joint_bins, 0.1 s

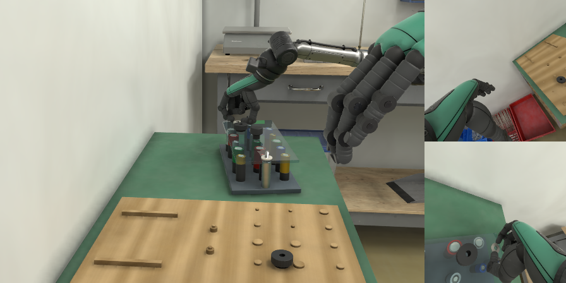R joints 54 79 -34 104 53 -78 56, 550 -473 887, 0 -1 -100, 82 -58 0, 8, tips 18 32 105, 18 66 106, 7 43 69, -10 40 61, -21 39 55. L joints 108 79 -52 122 88 -99 41, 440 295 1094, 0 1 -100, -100 1 0, 96, tips 15 12 123, 21 -106 124, 4 -106 125, -13 -107 122, -28 -104 102. Torso joints 161. Base. Camera 603 702 1227, 1 -95 -31, -100 -1 1

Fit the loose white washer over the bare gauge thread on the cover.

128 128 128 128 128 128 128 20 128 128 129 128 128 128 128 128 128 128 128 128 128 128 128 128 128 128 128 128 128 128 255 128 128 128 128 128 128 128 128 128 128 128 128 128 128 128 128 128 128 128
